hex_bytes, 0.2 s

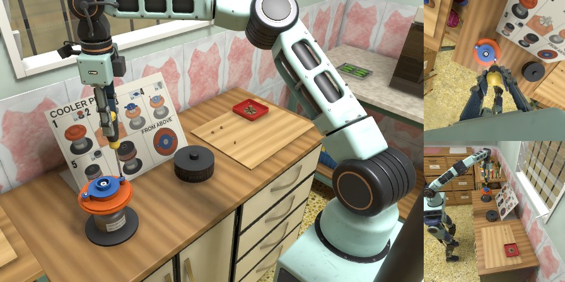R -230 451 689, 0 100 1, 3 -1 100, 32. Base. Camera 1637, 2 59 81, 100 -3 0

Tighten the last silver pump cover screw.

7E97ED8007F97FD2D2D52800800800
